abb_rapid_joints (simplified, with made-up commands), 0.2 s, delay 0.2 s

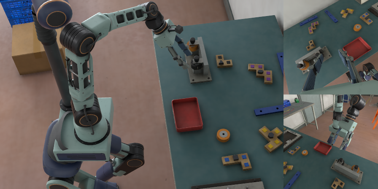R joints -17 1 33 115 -37 54 79, 418 250 998, 52 -11 -85, -18 -98 2, 64. Torso joints 222. Base. Camera 393 -1028 2455, -8 60 -80, 100 4 -7
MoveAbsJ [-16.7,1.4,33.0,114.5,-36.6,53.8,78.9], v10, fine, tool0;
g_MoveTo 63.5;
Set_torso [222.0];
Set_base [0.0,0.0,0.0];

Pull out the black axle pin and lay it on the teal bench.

MoveAbsJ [-32.9,15.8,32.9,111.1,-61.9,63.2,112.2], v400, fine, tool0;
g_MoveTo 46.7;
